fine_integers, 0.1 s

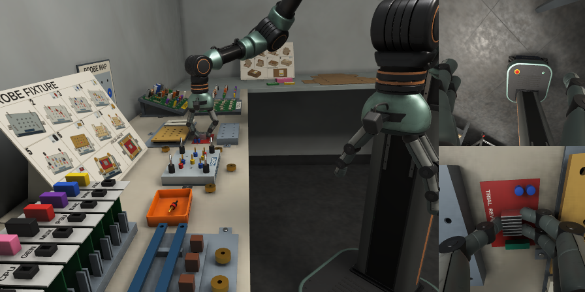R 376 -487 22, 0 0 -100, 74 -67 0, 19, tips 0 -18 145, 12 18 147, -12 18 146. L 484 182 114, 0 0 -100, 0 -100 0, 126, tips 0 75 145, 12 -74 147, -12 -74 147. Base. Camera 941 367 348, -56 -75 -35, -79 61 -5
37556,-48676,2186,-28742,-12680,-5,1865,0,-1816,14513,1152,1757,14651,-1151,1761,14622,48360,18165,11439,-31408,4,24,12610,0,7515,14544,1152,-7409,14653,-1151,-7409,14653,0,0,0

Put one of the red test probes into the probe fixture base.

37589,-48653,2172,-28740,-12681,8,378,0,-437,14017,1151,648,14284,-1151,708,14269,48398,18188,11419,-31420,3,15,12610,0,7515,14544,1151,-7410,14652,-1151,-7410,14652,2,-8,4
